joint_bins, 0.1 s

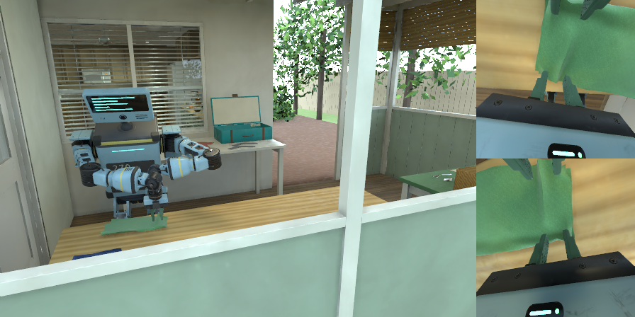R joints 105 -10 -92 64 89 -88 -105, 457 124 852, -14 0 -99, 0 100 0, 30. L joints 107 39 -100 134 68 -84 93, 349 130 850, 11 -1 -99, -9 -100 0, 30. Torso joints 415. Base. Camera 1955 144 1547, -93 25 -26, 27 96 -2

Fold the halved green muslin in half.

128 133 128 135 127 128 130 64 127 123 129 126 129 126 132 66 128 128 128 128
